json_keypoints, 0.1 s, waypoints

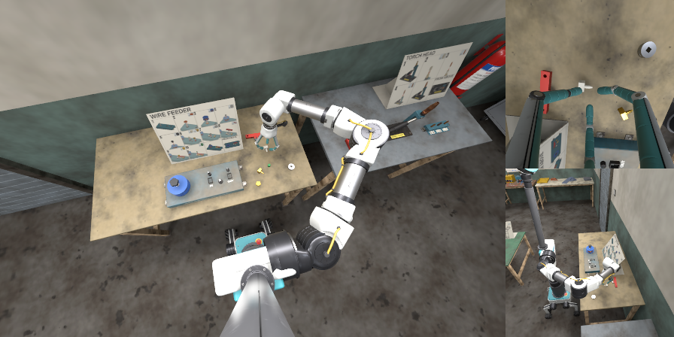R 564 -207 74, -2 0 -100, -92 39 2, 36, tips 0 -24 199, 21 12 199, -21 12 199. Base. Camera 121 -21 974, 35 -8 -93, -24 -97 0
{"arm": {"points": [566.2, -207.3, 193.5, 590.1, -217.8, 73.1, 538.5, -196.1, 74.0], "thumb": [0.0, -24.5, 199.4], "index": [21.1, 12.1, 199.4], "middle": [-21.2, 12.0, 199.0]}, "base": [0.0, 0.0, 0.000]}

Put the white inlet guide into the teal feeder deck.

{"arm": {"points": [581.3, -202.9, 180.7, 609.1, -211.2, 60.7, 553.9, -194.1, 60.7], "thumb": [0.0, -25.0, 199.5], "index": [21.9, 12.6, 199.5], "middle": [-22.2, 12.5, 199.2]}, "base": [0.1, -0.6, 0.000]}
